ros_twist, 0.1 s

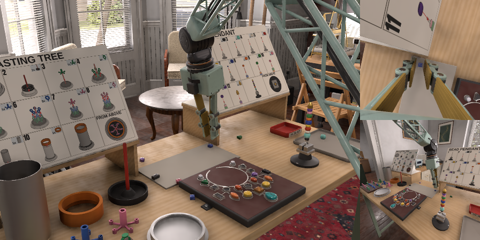R 888 -420 67, 2 -21 -98, -100 -9 0, 22. Base. Camera 7 457 559, 72 -60 -34, -65 -76 -2

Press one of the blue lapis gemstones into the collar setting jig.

twist: {linear: {x: 0.000, y: -0.010, z: -0.010}, angular: {x: 0.00, y: 0.00, z: 0.00}}
gripper: {position: 0.022}
cmd_vel: {linear: {x: 0.000, y: 0.000}, angular: {z: 0.00}}
